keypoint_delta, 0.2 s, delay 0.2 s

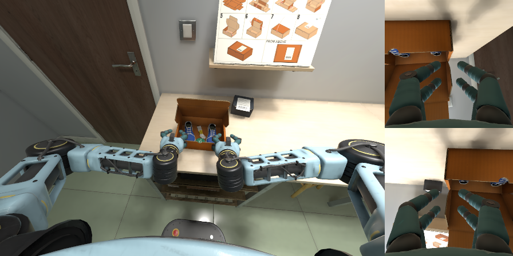R 141 449 313, 19 51 84, -98 9 16, 34, tips 19 -25 131, 19 25 131, -19 25 131, -19 -25 131. L -74 448 335, 0 51 86, -100 -8 5, 29, tips 19 23 131, 19 -22 131, -19 -22 131, -19 23 131. Base. Camera 575, 0 76 65, 100 0 0

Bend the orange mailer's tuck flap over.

R464463481500511494510549462t500500500i500501500m500500500r500500500 L448463536447554435453573441i500500500m500501500r500500500 B500500500
